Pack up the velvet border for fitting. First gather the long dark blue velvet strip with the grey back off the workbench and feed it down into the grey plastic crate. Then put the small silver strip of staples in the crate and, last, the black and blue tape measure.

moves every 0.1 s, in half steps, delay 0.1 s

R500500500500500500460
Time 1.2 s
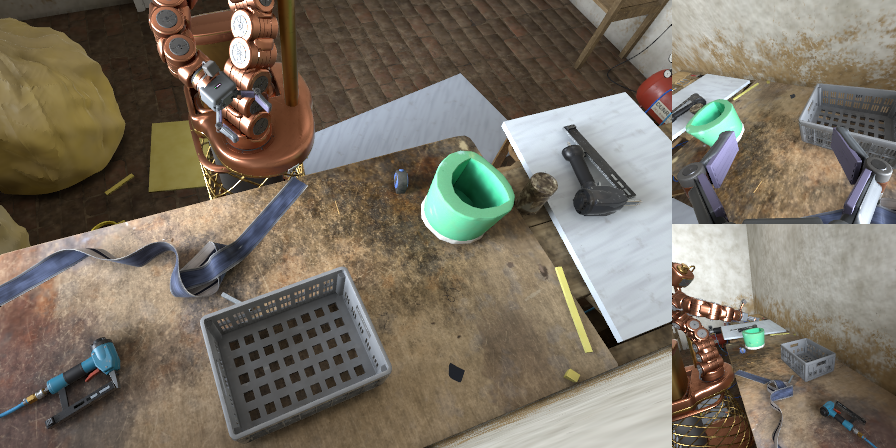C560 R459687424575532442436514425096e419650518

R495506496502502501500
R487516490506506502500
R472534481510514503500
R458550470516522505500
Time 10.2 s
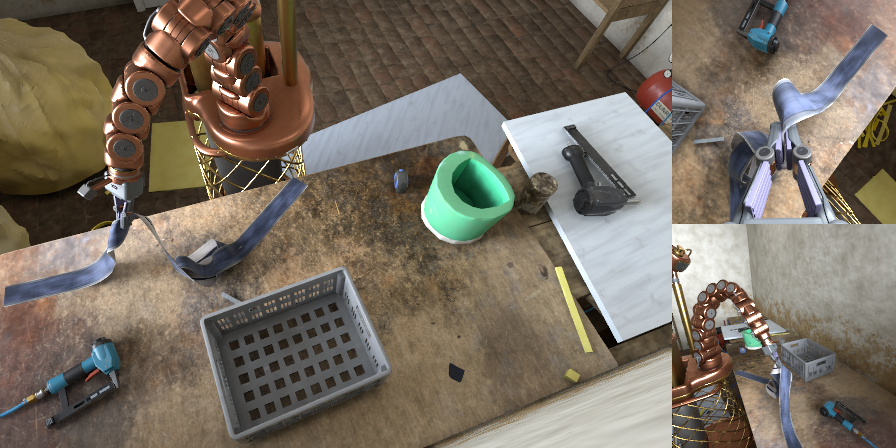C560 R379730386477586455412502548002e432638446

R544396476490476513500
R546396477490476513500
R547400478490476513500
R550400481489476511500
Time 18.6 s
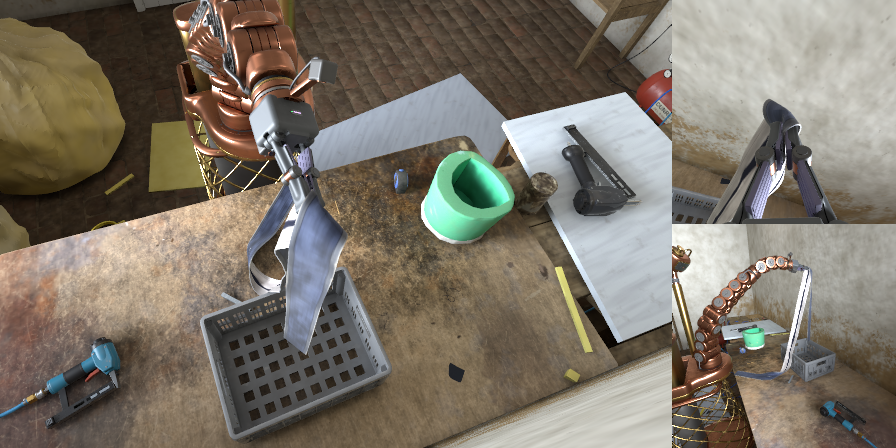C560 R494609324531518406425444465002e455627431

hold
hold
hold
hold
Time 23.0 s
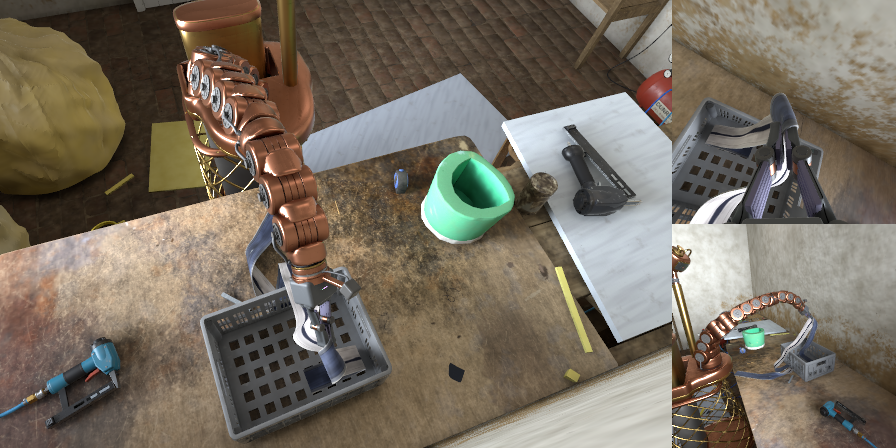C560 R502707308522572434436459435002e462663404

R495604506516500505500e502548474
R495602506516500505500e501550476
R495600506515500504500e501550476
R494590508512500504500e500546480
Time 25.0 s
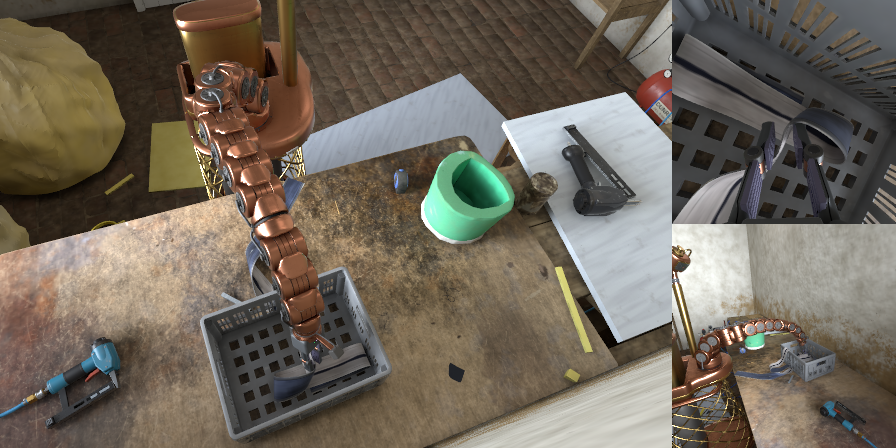C560 R495787315511592463438478425029e464704387

R501500498500500500540
R500500500501500498540
R500500500501500498540
R499500502500500500536
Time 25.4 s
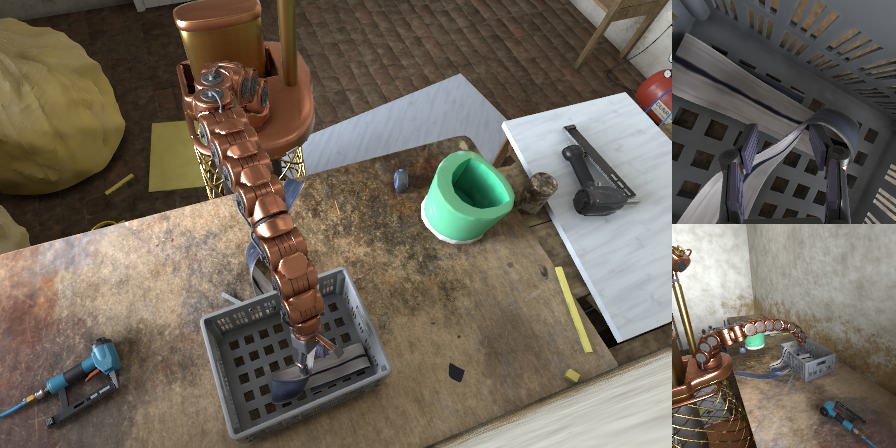C560 R495787315512592464438478425064e464704387

R500500500
hold
hold
hold
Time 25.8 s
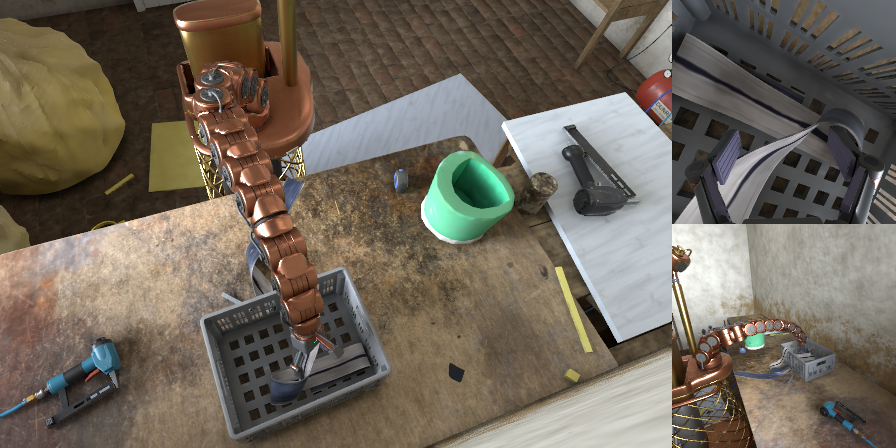C560 R495787315512592463438478425096e464704387

hold
hold
R498486506
R497468510
R494440518500502500500
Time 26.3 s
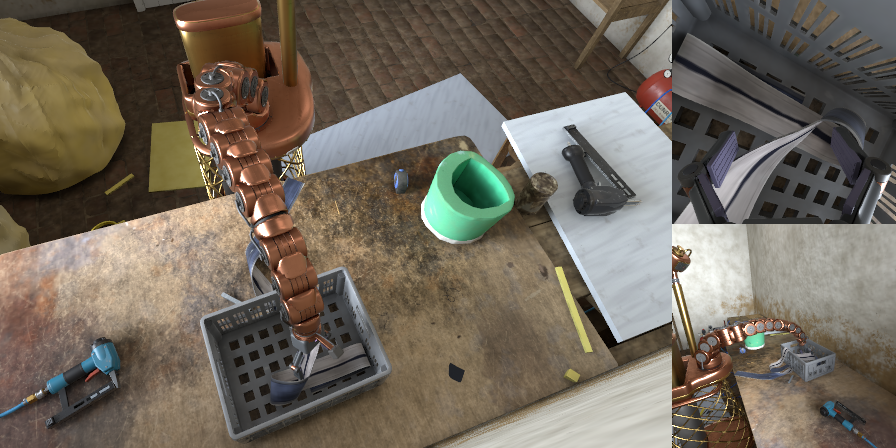C560 R495786316512592464438478425096e464703388

R492418524
R487406536503502500500e495420542
R485406539503502500464
R482416546503502500500
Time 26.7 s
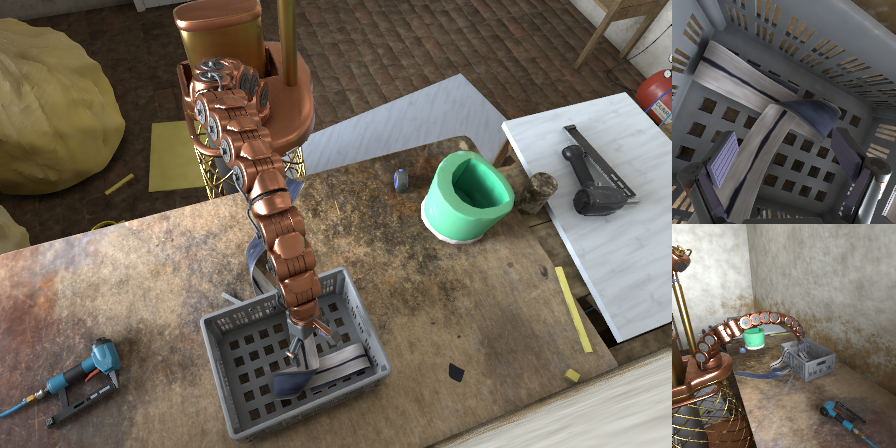C560 R493771321512592463437478426096e464688394

R478428548504504501500e501434554
R473448555504504501500e505448555
R471466556506504499500
R469478559506506499500
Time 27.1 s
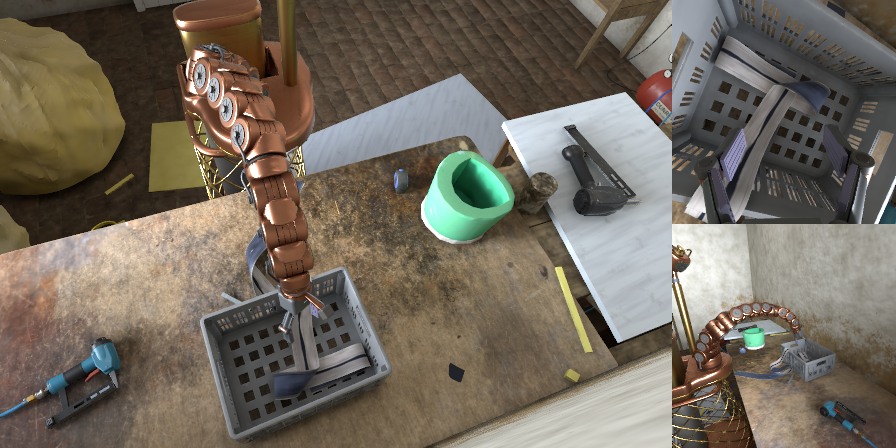C560 R488756331511593464435479427078e465674406

R462492565504506501500
R460502571504506501500
R459510572503508500500
R455518574503510500500
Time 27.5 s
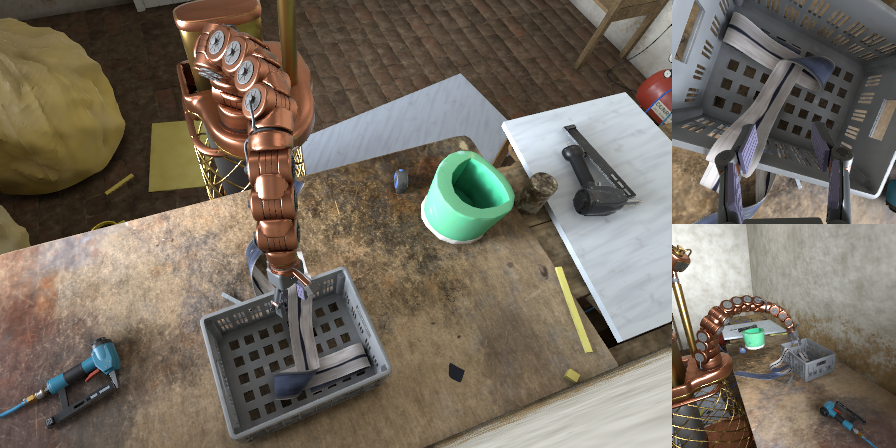C560 R481753344510593465432481429060e471666419

R454524578504510501500
R453530580506510502500
R451534583506510502500e506492538
R448538586504512501500
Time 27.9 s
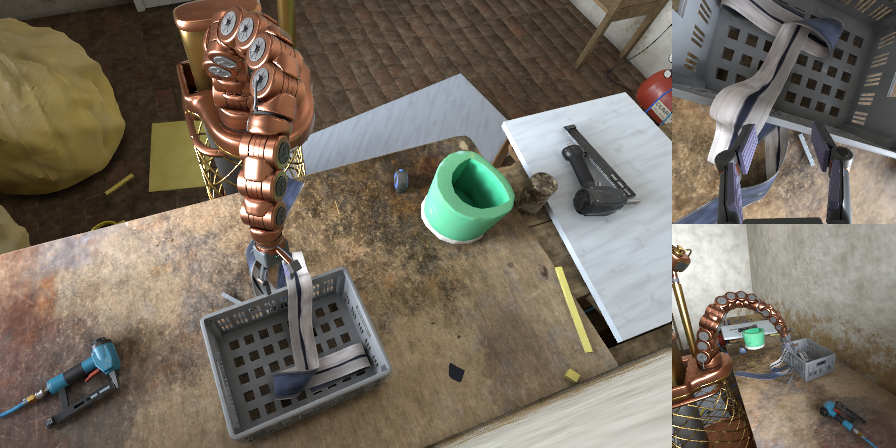C560 R470759362509594466426484435060e474661430

R448540586504512501500
R451544586506512502500
R453542580506510502500e457490507
R462534565504508501500
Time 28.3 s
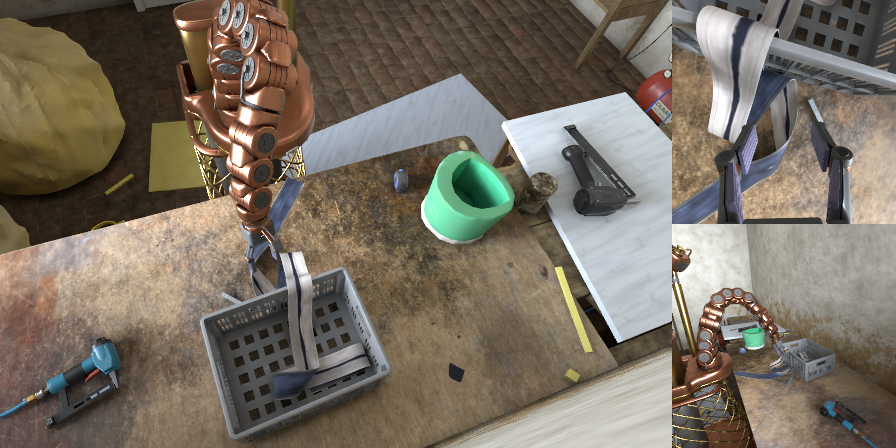C560 R459767380507594467421485441060e465657432

R474524546503506502500
R485516526
hold
R499502502
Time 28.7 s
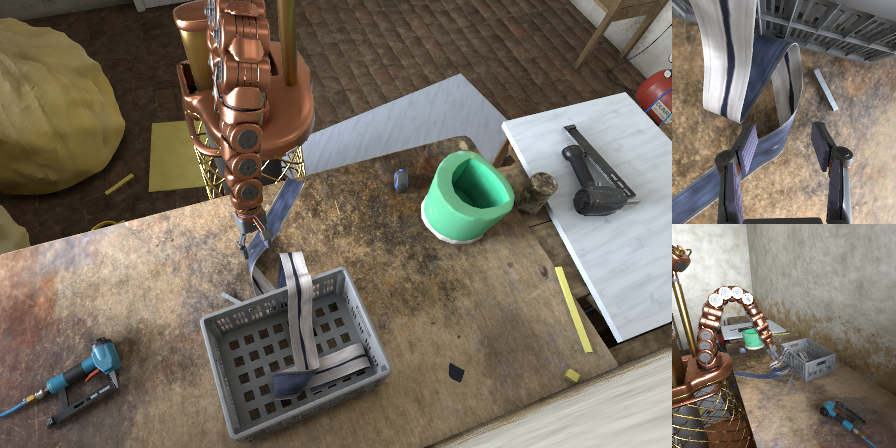C560 R454771388505595468419486444060e457656431

hold
hold
R497506498501504498500
R494516495500510497500
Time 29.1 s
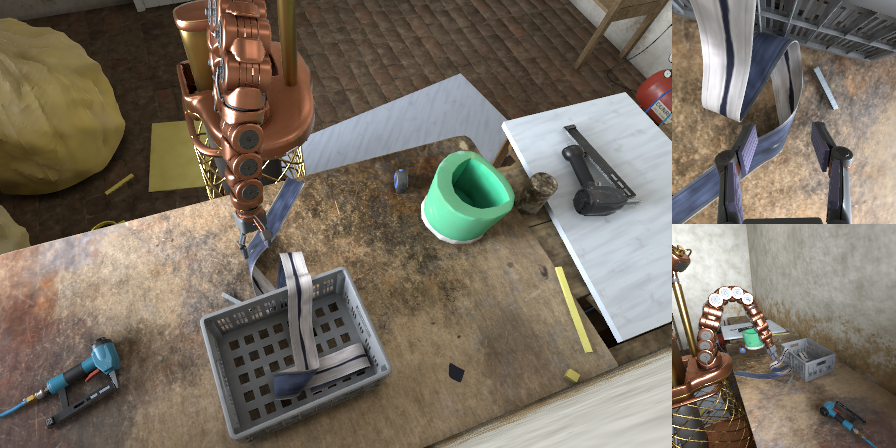C560 R454771388505595469419486444060e458657431

R491524493500514497500
R491526493501514496500
R489526491501514496500
R489526491501516496500
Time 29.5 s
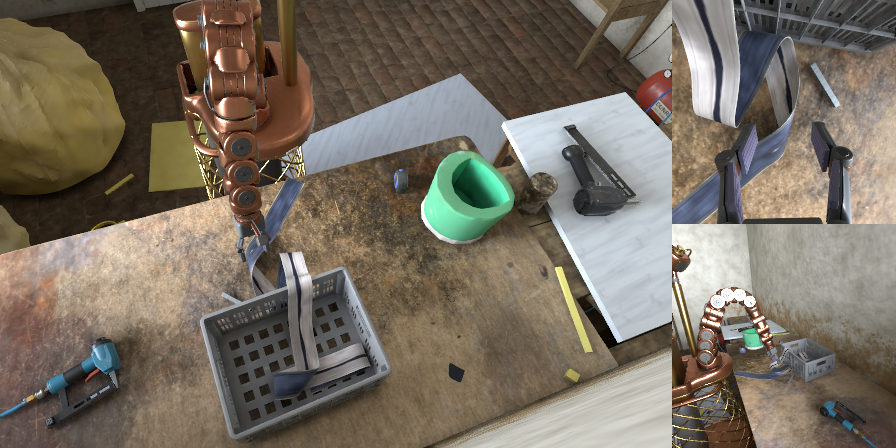C560 R452776386505595469413488452060e446660425

R489530491500516497500e421534474
R489550484500516497500e420556466
R488570476501516496500e437578454
R494572475500514497500e455578460
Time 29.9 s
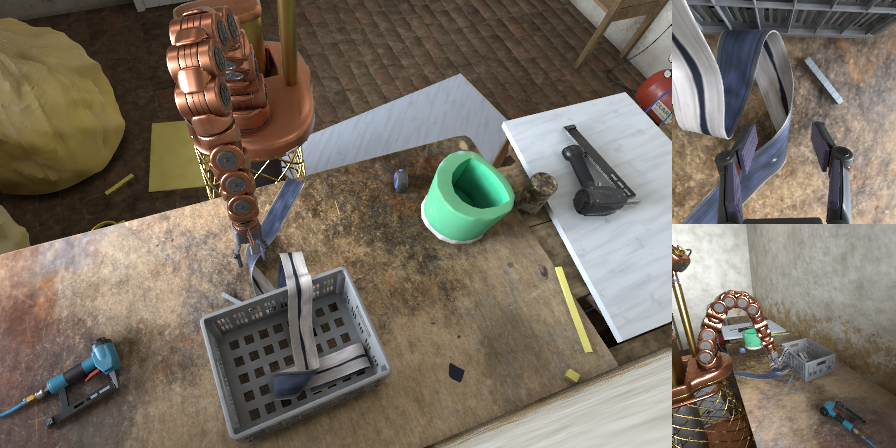C560 R449786384504595469408491462060e432671417

R498562480e469572468
R503550487e480558477
R501540488e488542483
R502526494e491528488
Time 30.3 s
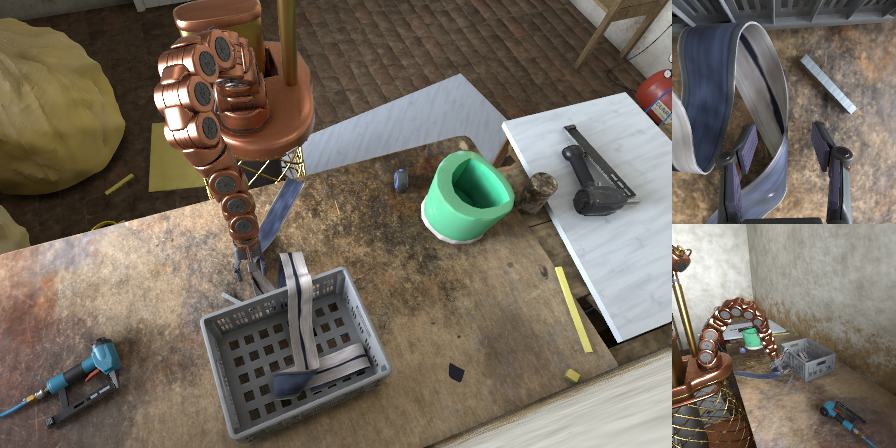C560 R449798379503595469406492467060e428683411

Re494512495
hold
R501498498500500500460
R501500498500500500460
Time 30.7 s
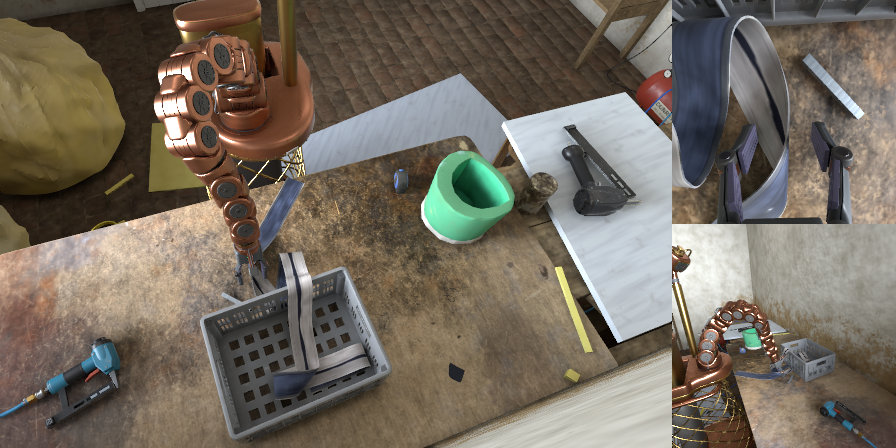C560 R449800379503595469406492467060e427685410

R500500500500500500460
R500500500500500500460
R500500500500500500460
R500500500498500499462
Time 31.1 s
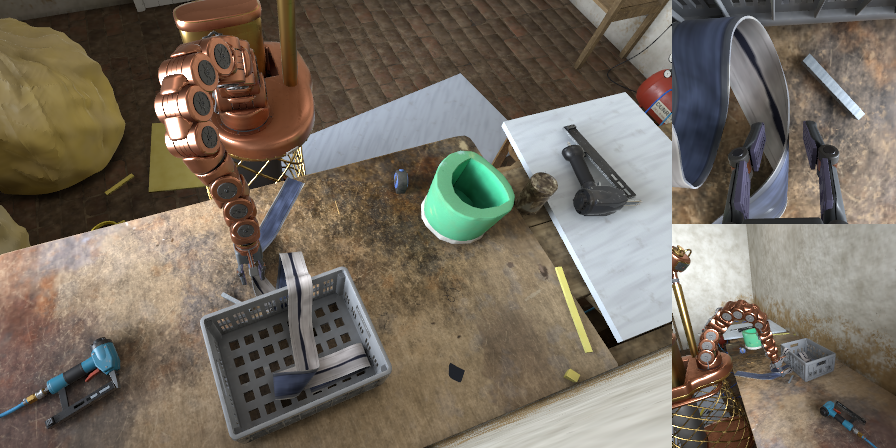C560 R449800379503595469406492467038e427685410

hold
hold
hold
hold
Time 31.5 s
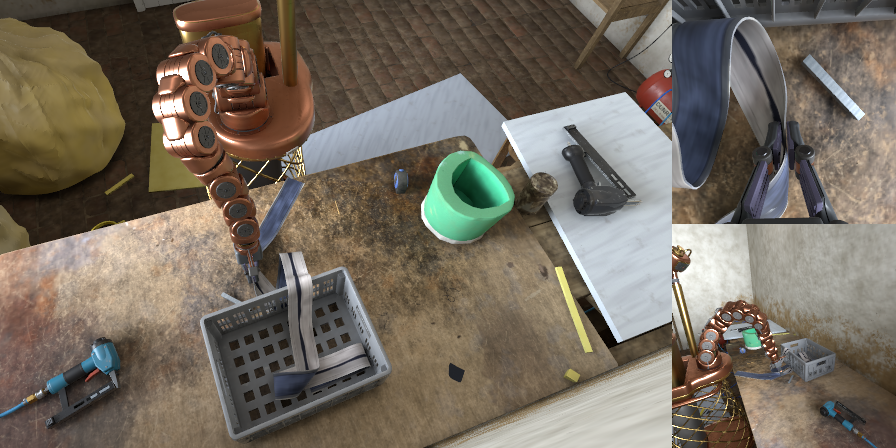C560 R449800379503595468406492467002e426685411

hold
hold
hold
hold
